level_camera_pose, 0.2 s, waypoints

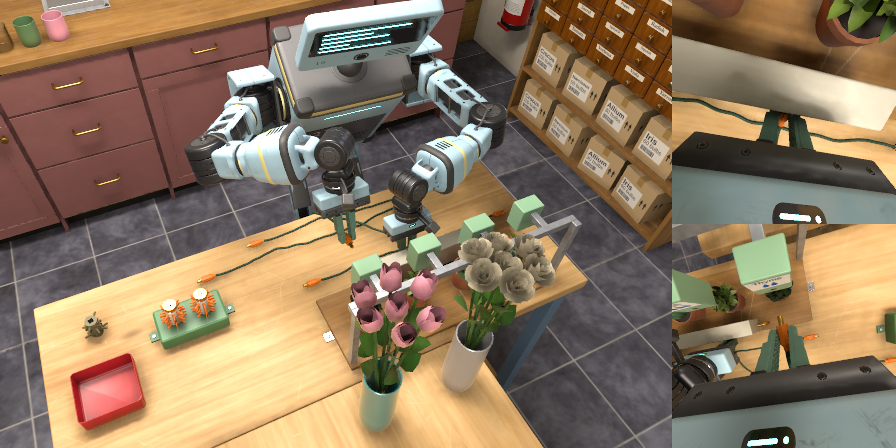R 44 942 763, 15 94 -30, -90 0 -43, 14. L 205 1125 860, 8 98 -17, -91 0 -42, 14. Base. Camera 1172, 2 76 65, 100 -2 0
R511736441515594470410500457014 L551781465508598483409500458014 B500500500

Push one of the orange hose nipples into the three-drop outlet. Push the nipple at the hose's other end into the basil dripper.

R511736441515594470410500457000 L551781465508598483409500458000
